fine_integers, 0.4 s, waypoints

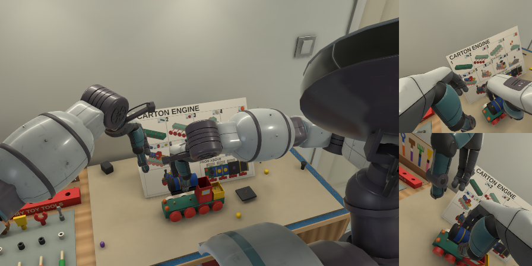R 641 125 147, -1 0 -100, 100 4 -1, 35, tips 22 28 153, 33 84 154, 9 83 155. L 669 233 237, -19 -23 -96, -98 12 16, 68, tips 21 -13 153, 34 -102 155, 9 -102 154. Base. Camera -66 326 822, 78 -28 -56, -33 -94 2
64070,12517,14675,-21765,-22568,142,3522,2157,2782,15319,3327,8375,15431,872,8312,15457,66931,23254,23741,19122,-21071,618,6802,2117,-1325,15338,3394,-10155,15471,939,-10178,15411,0,0,0

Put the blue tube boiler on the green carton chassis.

64242,12572,12435,-21736,-22534,118,2049,2170,3666,15113,3280,7950,15341,931,7892,15285,66952,23253,23724,19118,-21070,619,6789,2103,-1337,15339,3392,-10174,15472,934,-10153,15410,1,2,-1
